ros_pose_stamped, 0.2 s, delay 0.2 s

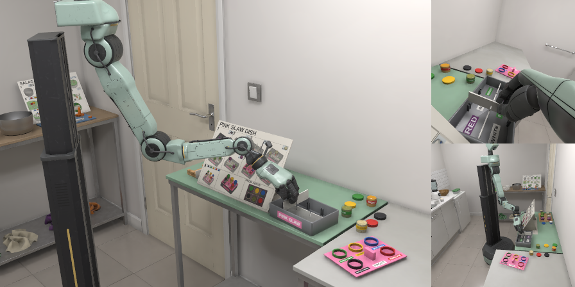R 721 -261 88, 38 5 -92, 45 -89 13, 0, tips 19 48 148, 30 64 149, 9 65 149, -13 51 67. Base. Camera 219 -1857 891, 13 93 -33, 99 -15 -4
pose: {position: {x: 0.7214, y: -0.2610, z: 0.0881}, orientation: {x: 0.952, y: 0.238, z: 0.193, w: 0.021}}
gripper: {position: 0.0000}
thumb: {thumb_x: 0.0193, thumb_y: 0.0482, thumb_z: 0.1480}
index: {index_x: 0.0300, index_y: 0.0643, index_z: 0.1493}
middle: {middle_x: 0.0088, middle_y: 0.0649, middle_z: 0.1491}
ring: {ring_x: -0.0135, ring_y: 0.0513, ring_z: 0.0669}
base: {forward: 0.0000, left: 0.0000, turn_left: 0.000}

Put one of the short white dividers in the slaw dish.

pose: {position: {x: 0.7233, y: -0.2601, z: 0.0778}, orientation: {x: 0.954, y: 0.241, z: 0.176, w: 0.029}}
thumb: {thumb_x: 0.0214, thumb_y: 0.0709, thumb_z: 0.1389}
index: {index_x: 0.0284, index_y: 0.0534, index_z: 0.1455}
middle: {middle_x: 0.0076, middle_y: 0.0555, middle_z: 0.1447}
ring: {ring_x: -0.0135, ring_y: 0.0514, ring_z: 0.0669}
